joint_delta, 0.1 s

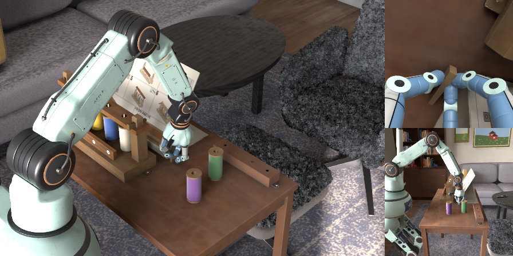R joints -8 44 100 24 26 -97, 486 124 17, 3 20 -98, 12 97 21, 7, tips 0 -15 146, 8 7 144, -7 7 143. Torso joints 268. Base. Camera -518 -1058 1229, 55 60 -58, 74 -68 0

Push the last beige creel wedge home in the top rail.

R503485506495509503493t500507497i499494499m500494500 B500500500
